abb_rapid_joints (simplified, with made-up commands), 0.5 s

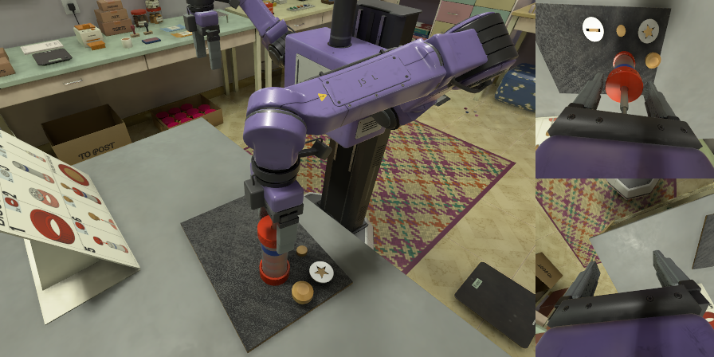R joints 155 39 60 104 99 118 -165, 396 -150 259, 0 0 -100, 0 100 0, 94. L joints 157 40 16 88 -15 -95 31, 515 385 150, 0 0 -100, 15 99 0, 72. Torso joints 584. Base. Camera 699 669 561, -39 -65 -66, -85 52 -1
T_ROB_R: MoveAbsJ [154.5,38.7,60.4,103.7,99.1,118.1,-165.4], v10, fine, tool0;
T_ROB_R: g_MoveTo 94.0;
T_ROB_L: MoveAbsJ [157.2,40.2,16.1,87.7,-15.0,-95.5,31.0], v10, fine, tool0;
T_ROB_L: g_MoveTo 71.5;
Set_torso [583.8];
Set_base [0.0,0.0,0.0];

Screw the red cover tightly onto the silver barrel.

T_ROB_R: MoveAbsJ [154.5,38.7,60.4,103.9,99.1,117.9,-165.3], v10, fine, tool0;
T_ROB_L: MoveAbsJ [159.6,24.1,-0.5,87.4,1.3,-85.6,87.7], v150, fine, tool0;
